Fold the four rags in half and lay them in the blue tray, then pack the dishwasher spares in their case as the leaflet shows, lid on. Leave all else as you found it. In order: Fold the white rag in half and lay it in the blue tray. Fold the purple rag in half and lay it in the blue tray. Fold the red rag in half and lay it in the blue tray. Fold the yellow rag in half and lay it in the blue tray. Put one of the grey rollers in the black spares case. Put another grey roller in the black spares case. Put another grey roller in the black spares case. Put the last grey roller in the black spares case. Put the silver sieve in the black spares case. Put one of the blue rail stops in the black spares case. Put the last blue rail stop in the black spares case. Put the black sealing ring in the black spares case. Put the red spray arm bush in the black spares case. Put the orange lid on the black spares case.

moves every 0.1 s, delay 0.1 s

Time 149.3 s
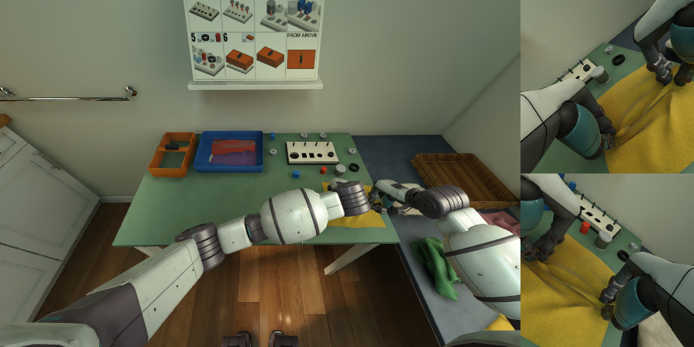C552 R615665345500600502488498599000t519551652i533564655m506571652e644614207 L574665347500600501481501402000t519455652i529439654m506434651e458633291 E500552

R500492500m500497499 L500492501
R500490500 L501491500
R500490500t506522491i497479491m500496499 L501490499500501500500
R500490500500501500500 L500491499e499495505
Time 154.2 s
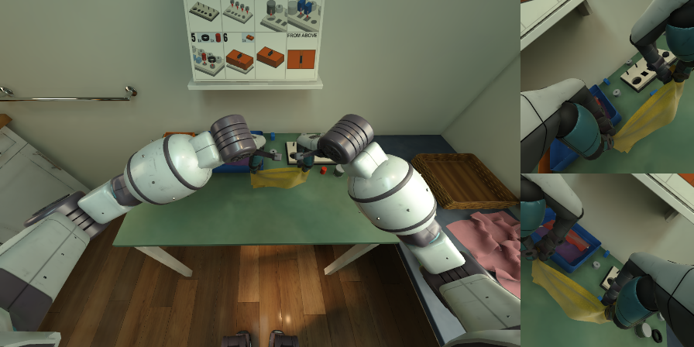C552 R533622357500600500484500599000t513553651i527563655m506572653e614627272 L492622357500600500482500402000t518456652i529441654m506434651e381603294 E500552

R465499510500499500500 L464499510e475495480
R465500511 L464500511
R465500511 L465500511500499500500
R466499512 L465500512
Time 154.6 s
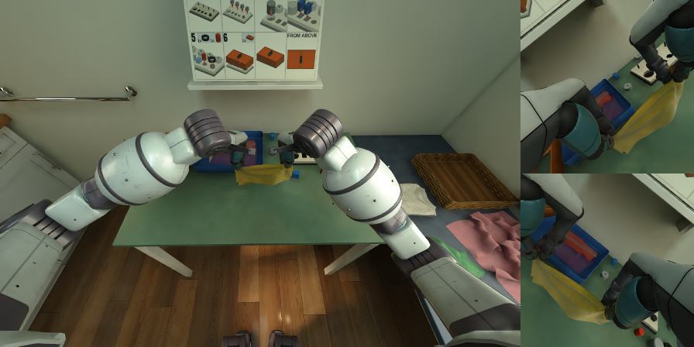C552 R518622362500600500483500599000t513553651i527563655m506572653e601629282 L477622361500600500482500402000t518456652i529441654m506434651e371601287 E500552

R466499512 L465500512
R466500513501499500500 L465500512
R465500513 L465499513
R467500513 L466500513
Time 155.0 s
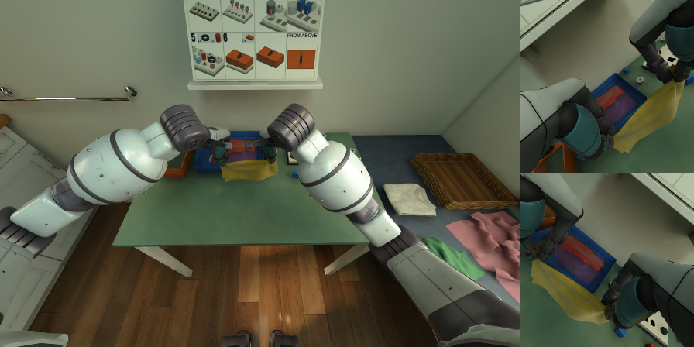C552 R504621367500600500483500599000t513553651i527563655m506572653e589629289 L463621366500600500482500402000t518456652i529441654m506434651e362596280 E500552

R470500512 L469500512
R474500511 L473500511500499500500
R477500510 L477500510
R481500509500499500500 L480500508e489490493
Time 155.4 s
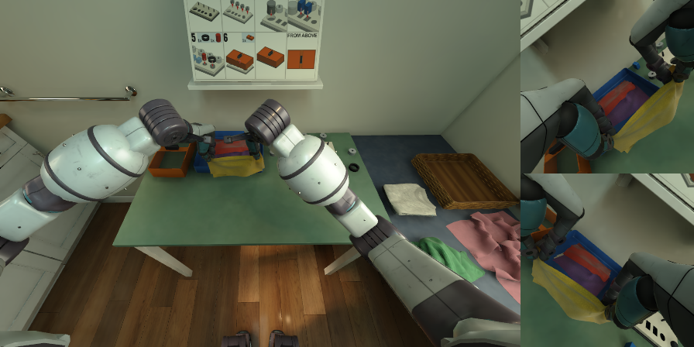C552 R491621371500600500483500598000t513553651i527563655m506572653e579628295 L451621371500600500483500401000t518456652i529441654m506434651e357592275 E500552

R485500508 L483500507e491491494
R488499506 L487500505e493493495
R491499504 L491500504
R495501502 L494501502
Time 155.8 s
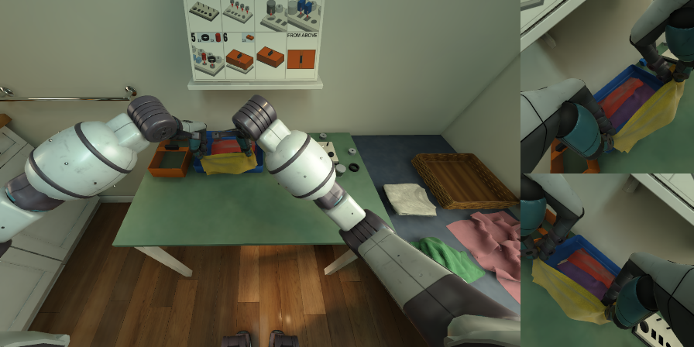C552 R485621374500600500482500598000t513553651i527563655m506572653e574627297 L445621374500600500483500401000t518456652i529441654m506434651e354589273 E500552

R498500501
L499500501
hold
hold
hold
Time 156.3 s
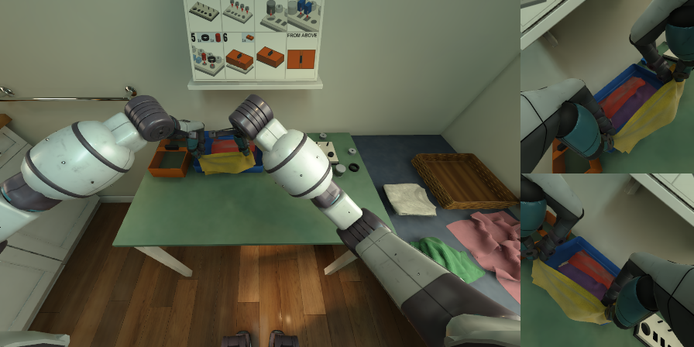C552 R484621375500600500482500598000t513553651i527563655m506572653e573627298 L443621374500600500483500401000t518456652i529441654m506434651e353589273 E500552

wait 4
R500501503 L499499502
R499501505501500500500 L499499505501500500500
R499501508 L499498508
R498502510502500501500e502497503 L499498510501500500500
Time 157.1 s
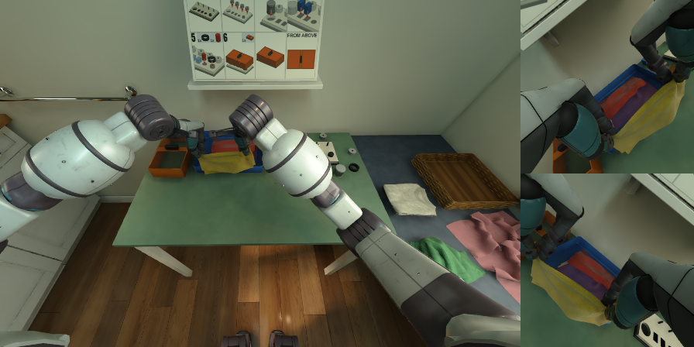C552 R484621376500600501482499598000t513553651i527563655m506572653e573627298 L443621376500600501483501401000t518456652i529441654m506434651e354589273 E500552

R498502514502500501500 L498497514502500500500
R498503516502500500500 L498498516503500500500
R497503517503500500500 L498498517503500500500
R497503517503500501500 L498498517
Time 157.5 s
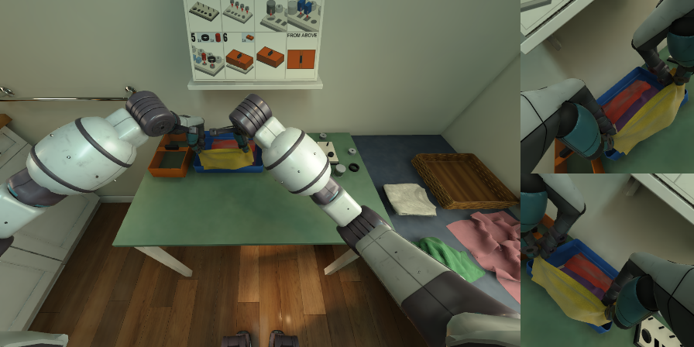C552 R483622382500600503482497598000t513553651i527563655m506573653e572625300 L443620381500600503484503401000t518456652i529441654m506434651e355589276 E500552

R498504517 L498498517502500499500
R498504517502500501500 L499499517502500499500
R498506516502500500500 L499502517502500500500
R499507516502500500500 L499504517
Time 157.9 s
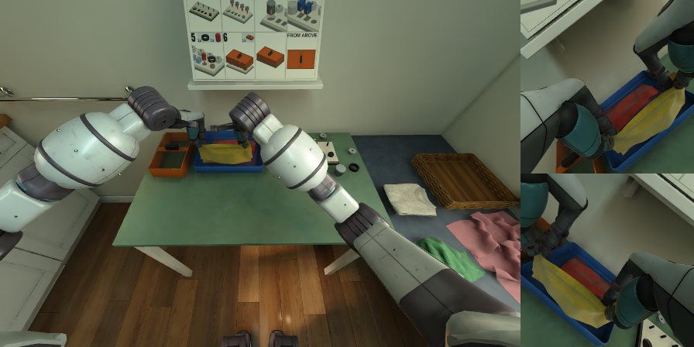C552 R481624389499600506482494598000t513553651i527563655m506573653e571624301 L442619389501600506484506402000t518456652i529441654m506434651e358590279 E500552

R500509515 L499507516501500500500
R500511513 L500509514
R500513510 L500513511
R500514507 L500515508501500500500
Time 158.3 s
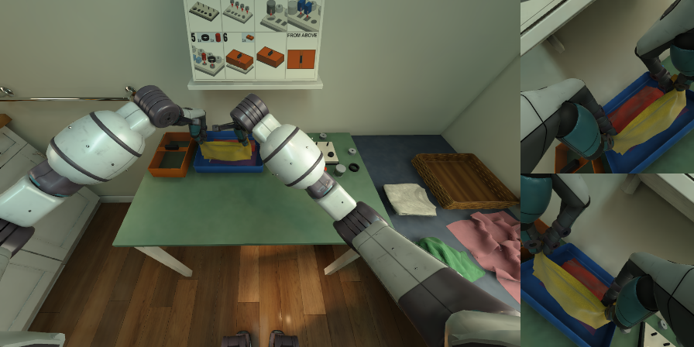C552 R481628395499600507482493598000t513553651i527563655m506573653e570624301 L442622395501600506483506402000t518456652i529441654m506434651e361592281 E500552

R500515504 L500517505
R500515502 L500517503
R501515502 L500517504e502503499
R501515502 L500517505
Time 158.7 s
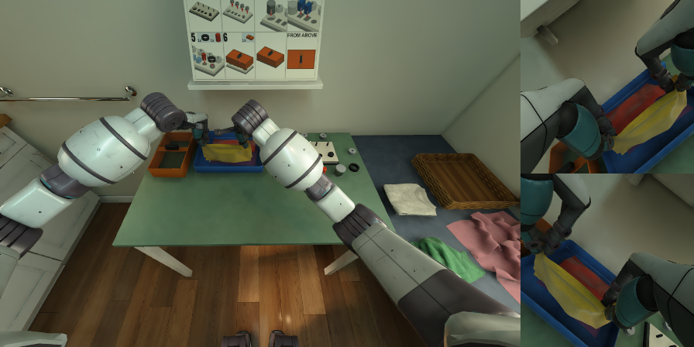C552 R481634397499600507482493598000t513553651i527563655m506573653e570626299 L442629397501600507483507402000t518456652i529441654m506434651e362595281 E500552

R500515503 L500515507
R500516504e502502498 L500516508
R500515507 L500516506
R500513509 L500516503
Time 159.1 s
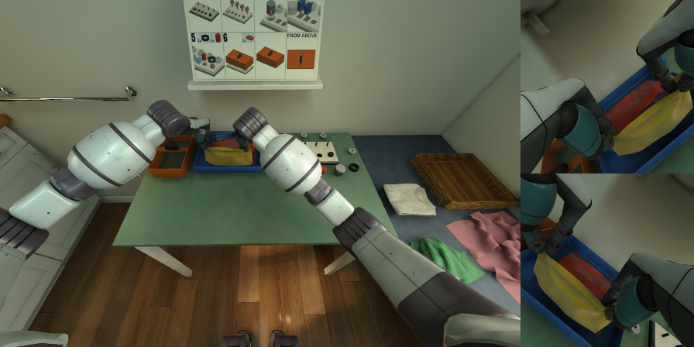C552 R481640398499600507482493598000t513553651i527563655m506573653e571627299 L442636400501600507483507402000t518456652i529441654m506434652e364597281 E500552

R500512510 L500516504
R500511511 L500515507
R500510512 L500514511
R500509512 L500513513
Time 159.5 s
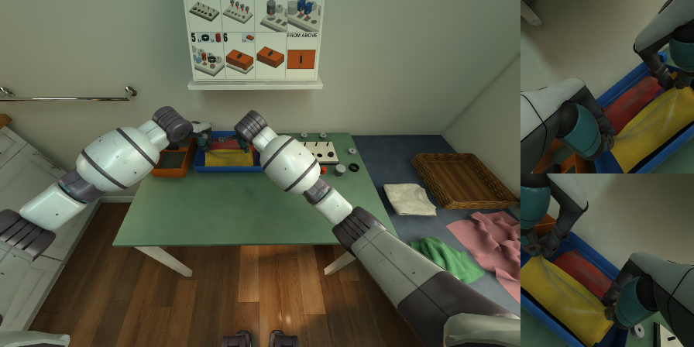C552 R481646403499600507482493598000t513553651i527563655m506573653e569626299 L442642403501600507483507402000t518456652i529441654m506434651e366600282 E500552

R500508512 L500512514
R500508511 L500511513
R500508511 L500510514
R500508511 L499510515
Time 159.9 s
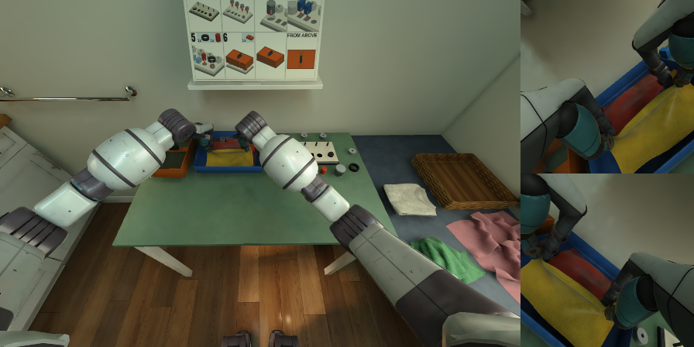C552 R481649407499600507482493598000t513553651i527563655m506573653e568625300 L442647408501600507483507402000t518456652i529441654m506434651e370601285 E500552

R500507512 L500510515
R501507512 L500509515
R500507512 L500509515
R500507512 L500509515
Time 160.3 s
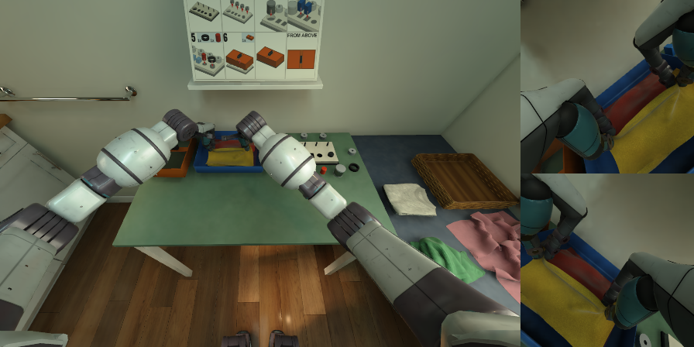C552 R481652412499600507482493598000t513553651i527563655m506573653e566624302 L442651414501600507483507402000t518456652i529441654m506434652e374602288 E500552

R500505512 L500508514
R500504511 L500505513e506498508
R500504509 L500504510
R500504507 L500503509
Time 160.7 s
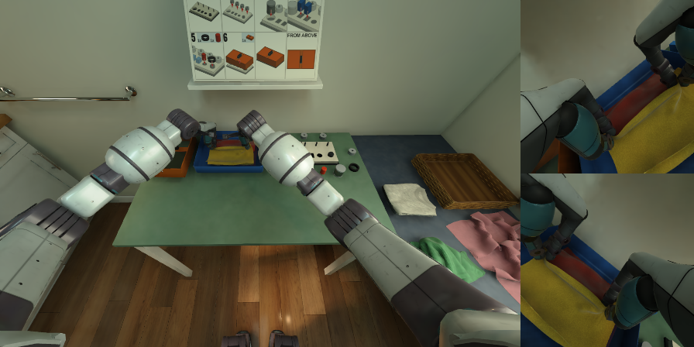C552 R481654417499600507482493598000t513553651i527563655m506573653e564623304 L442654420501600507483507402000t518456652i529441654m506434651e377602292 E500552

R501502505 L500503506
R500501504 L500502505
hold
hold
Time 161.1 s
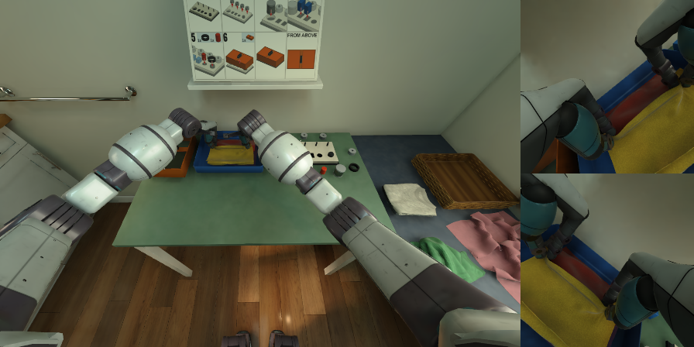C552 R481655419499600507482493598000t513553651i527563655m506573653e563622304 L441655423501600507484507402000t518456652i529441654m506434651e378602293 E500552

hold
hold
R501500502 L500500502
R501500504501500500500 L500499505501500500500
R500499506502500500500e502497503 L500498508502500500500
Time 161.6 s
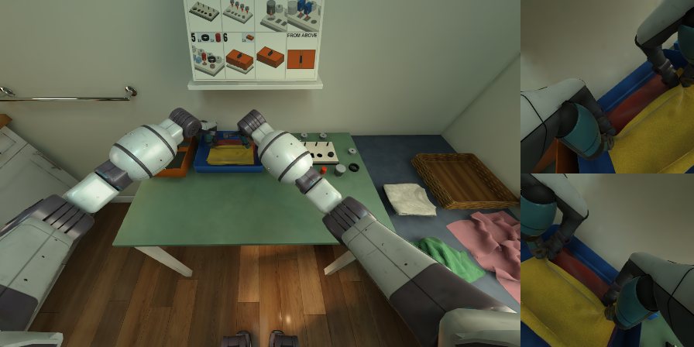C552 R481655420499600507482492598000t513553651i527563655m506573653e563622305 L442655423501600507484508402000t518456652i529441654m506434651e379602293 E500552

R500498508502500500500 L500498510502500500500
R500497509503500501500 L500498512503500500500
R500498509503500501500 L500498512503500499500
R500499508 L499498511503500499500
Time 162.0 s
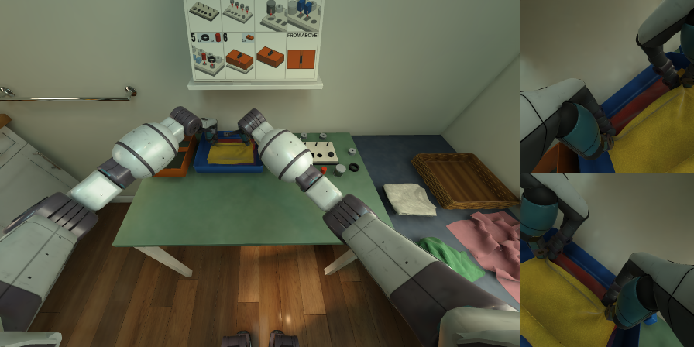C552 R481654423498599511482489598000t513553651i527563655m506573653e563621306 L442654428502599511484511402000t518456652i529441654m506434651e381603295 E500552

R500497509502500500500 L499497511
R500498507502500500500 L500496509502500500500
R500499504502500500500 L500497506
hold
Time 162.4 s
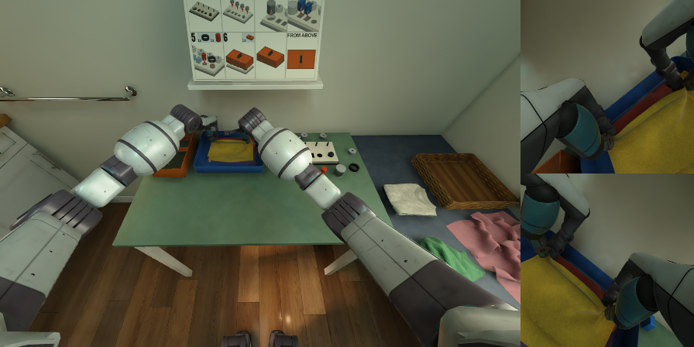C552 R481653426498599513482487598000t513553651i527563655m506573653e562620307 L441653432502599513484513402000t518456652i529441654m506434651e382602296 E500552

L500499501501500500500
hold
hold
hold
R500499499 L500499498
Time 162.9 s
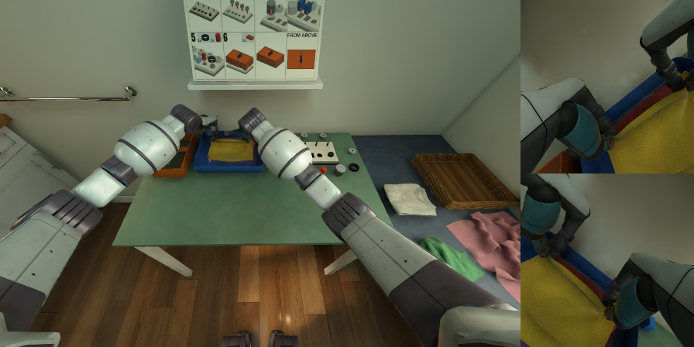C552 R481653426498599514482486597000t512553651i527563655m506573653e562620307 L441652432502599514484514402000t518456652i529441654m506434652e382602296 E500552

R500498498 L500497496
R500496497 L500495495499500500500
R500495495499500500500 L500494493
R500495494 L500492491499500500500
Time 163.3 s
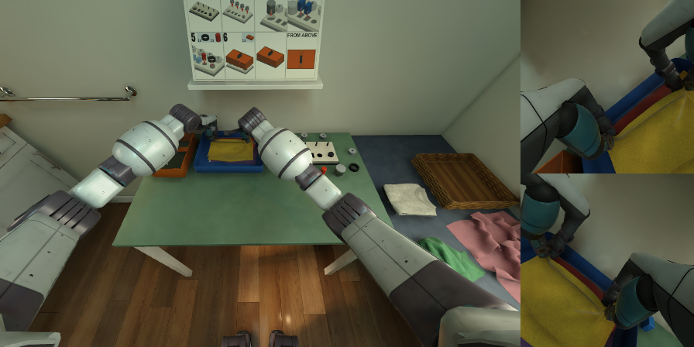C552 R481652425498599514482486597000t512553651i527563655m506573653e563620306 L442651430502599513484513402000t518456652i529441654m506434652e381602295 E500552

R500495493498500500500 L500491489
R500493492 L500489489499500500500
R500492492 L500490489
R500494491499500499500 L501490489499500500500
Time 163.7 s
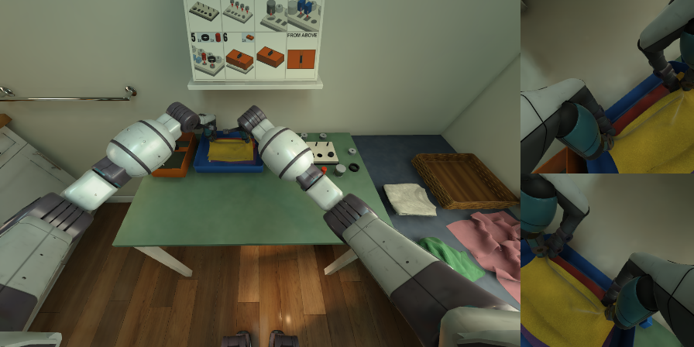C552 R481649422498599512482488598000t512553651i527563655m506573653e564621306 L442647425502599512484513402000t518456652i529441654m506434652e378601293 E500552

R500494492 L500490489498500501500
R500493492499500500500 L499490489
R500493492 L500490489
R499493491499500500500 L501491488e491494495
